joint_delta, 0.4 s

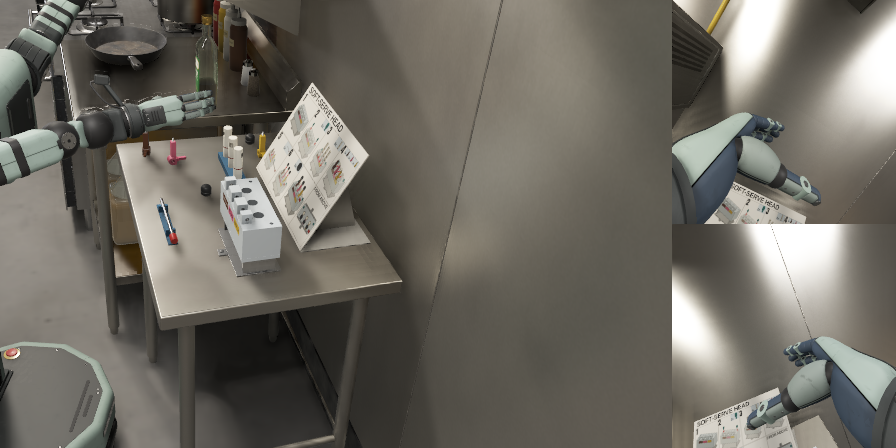R joints 143 71 54 128 5 20 -1, 514 -140 1310, 40 90 -16, 88 -33 34, 81, tips 13 -10 103, 18 89 104, 3 90 105, -11 90 102. L joints 154 77 88 110 58 10 21, 471 325 1482, 72 -69 -1, -69 -71 -15, 81, tips 13 10 103, 18 -89 104, 3 -89 105, -11 -90 102. Torso joints 764. Base. Camera 715 -1501 1954, 7 83 -56, 99 -2 10

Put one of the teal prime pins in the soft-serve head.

R504503501505504502502500 L504502502502504498501500 B591482517
